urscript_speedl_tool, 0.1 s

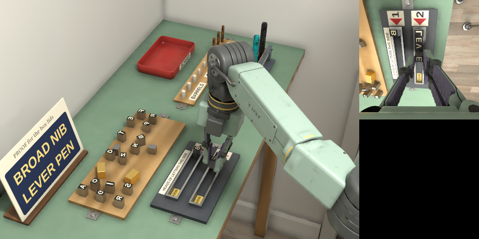R 79 818 910, -8 100 4, 92 9 -38, 16. Base. Camera 1685, 1 62 79, 100 -1 0

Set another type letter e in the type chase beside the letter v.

speedl(in_tool([0.001, 0.001, 0.011, 0.00, 0.00, 0.00]), a=5)
rq_move(227)
set_base([0.000, 0.000, 0.00])
